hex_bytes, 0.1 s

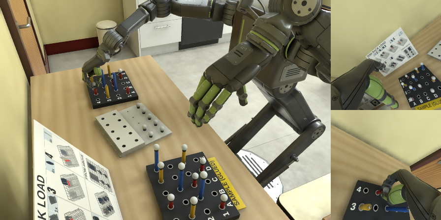R -307 608 963, 1 100 1, -100 1 -5, 5, tips 15 38 124, 23 58 124, 7 57 125, -10 43 57, -22 41 51. L 109 318 419, 0 100 0, 93 0 38, 96, tips 15 12 123, 21 -106 124, 4 -106 125, -13 -107 122, -28 -104 102. Base. Camera 678, 0 61 79, 100 0 0

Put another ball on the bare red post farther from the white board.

8017FA7F1800800800FFF800800800800800800800800800800800800800800800800800800800800800000800800800800800800800800800800800800800800800800800800
